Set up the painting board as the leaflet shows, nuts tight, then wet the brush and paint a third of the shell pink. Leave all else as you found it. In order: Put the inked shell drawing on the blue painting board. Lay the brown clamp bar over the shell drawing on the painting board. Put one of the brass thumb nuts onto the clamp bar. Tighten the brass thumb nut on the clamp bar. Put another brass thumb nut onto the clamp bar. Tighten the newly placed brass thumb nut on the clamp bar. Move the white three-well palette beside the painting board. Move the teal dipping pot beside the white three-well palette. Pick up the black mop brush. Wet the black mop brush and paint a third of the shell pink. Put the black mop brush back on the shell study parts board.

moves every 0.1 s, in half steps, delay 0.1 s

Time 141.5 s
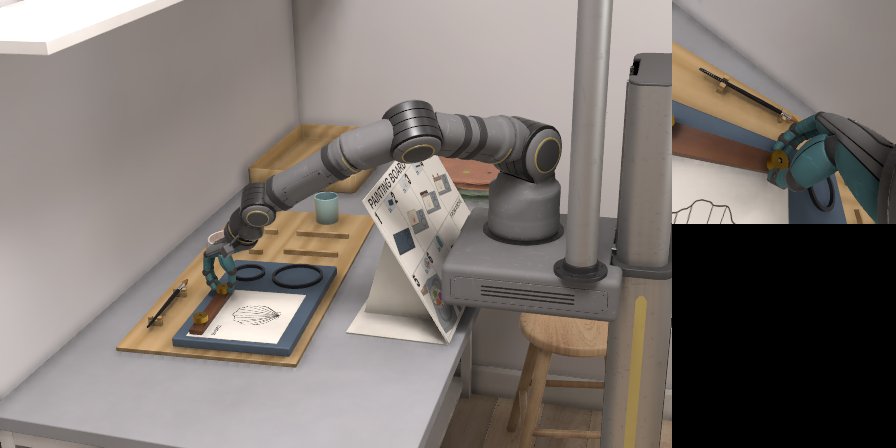C523 R435707676500600500425500566022t508522604i520555605m506559605e524624645

R502498502t502493500i500506500m500505500
Rt503494500i500507500m500502500
Rt503496500
Rt502499500i500502500
R500498502500490502500
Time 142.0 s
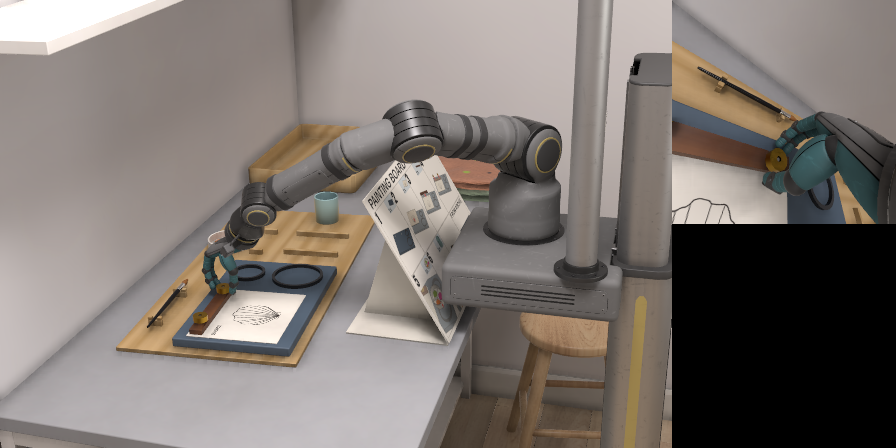C523 R435707676500600500425500567034t512516604i520563605m506562605e524624644

R500500502498470500500
R502502504498442500500
R503504506498416498500
R502502504500396500500
R500498500500386500500
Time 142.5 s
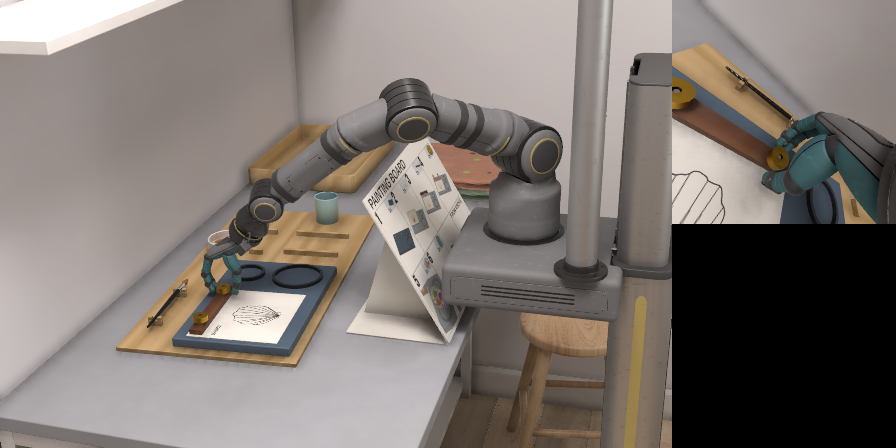C523 R436708676501600500408501540034t512516604i520562605m506562605e523617652

R498490498498382502500
R494484499498380504500
R492480503496388504500i500498500
R495482505496404504500i500496500
R497486506496430504500i501495500
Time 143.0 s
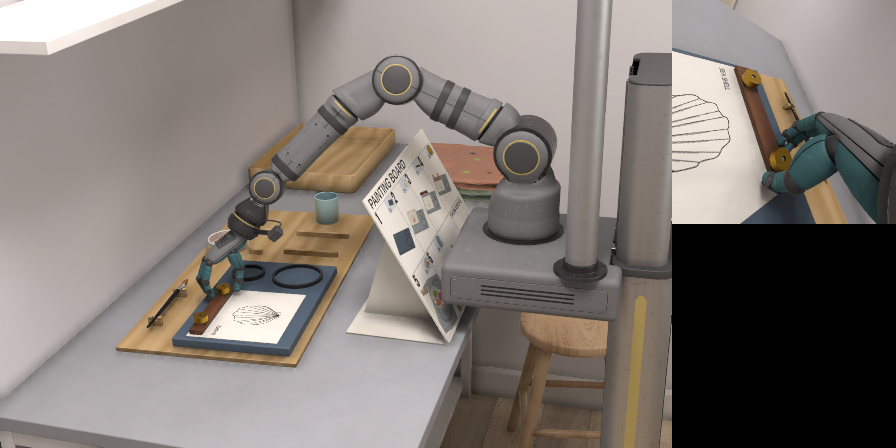C523 R435708676501600502409502458035t512516604i520565606m506562605e522617698

R499494506496460502500i501495499
Ri500499500
hold
R500498500498498500500
hold
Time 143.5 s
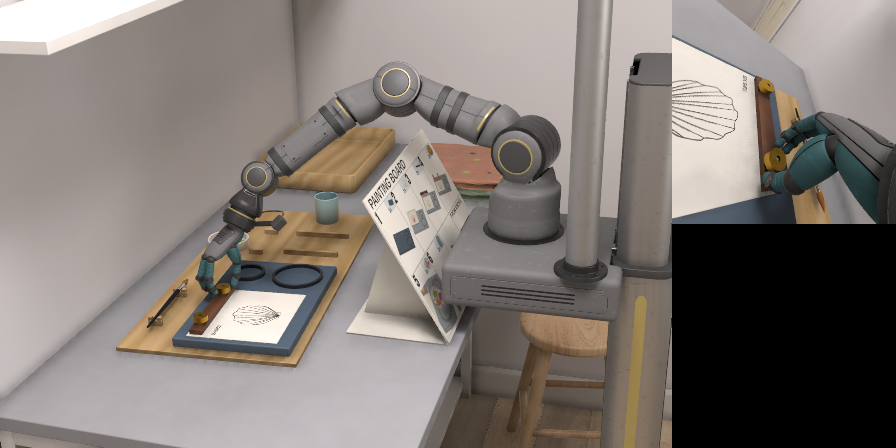C523 R435707676500600500418500442033t512516604i520562606m506562605e522622704

hold
R502500502t501502500i500496500m500497500
Rt501508500i500494500m500495500
Rt500509500i500494500
Rt500504500i500494500m500495500
